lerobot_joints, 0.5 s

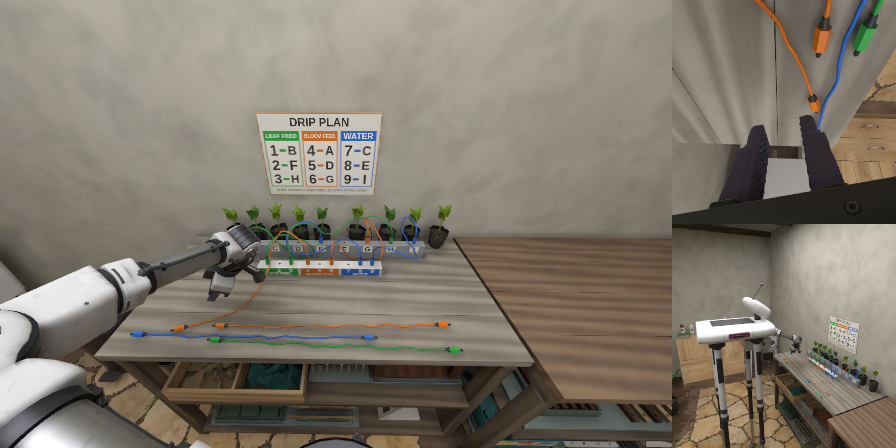R joints -78 109 105 108 -73 -85 45, 673 348 919, 2 57 -82, -97 -19 -16, 27. Torso joints 626. Base. Head 0 34. Camera 259 0 1435, 82 0 -57, 0 -100 0
{"j1.pos": -78.5, "j2.pos": 109.2, "j3.pos": 105.3, "j4.pos": 107.6, "j5.pos": -72.9, "j6.pos": -85.5, "j7.pos": 45.3, "grip.pos": 24, "t1.pos": 625.5, "forward.pos": 0.0, "left.pos": 0.0, "turn_left.pos": 0.0, "pan.pos": 0.1, "tilt.pos": 34.4}

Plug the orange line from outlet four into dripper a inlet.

{"j1.pos": -76.9, "j2.pos": 104.5, "j3.pos": 115.1, "j4.pos": 106.1, "j5.pos": -58.1, "j6.pos": -86.2, "j7.pos": 54.5, "grip.pos": 24, "t1.pos": 626.2, "forward.pos": 0.1, "left.pos": -0.2, "turn_left.pos": 0.0, "pan.pos": 0.2, "tilt.pos": 34.5}
